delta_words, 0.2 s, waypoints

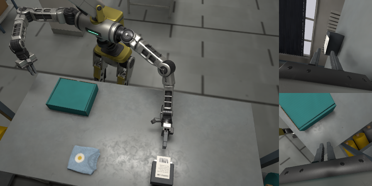R -694 1014 804, 8 97 -21, -53 -14 -84, 11. L 145 1123 353, -15 5 -99, 0 100 5, 32. Base. Camera 1207, 0 84 54, 100 0 0

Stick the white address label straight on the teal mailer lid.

R right 0 L down 1 near 5 tipaway 0 B500500500
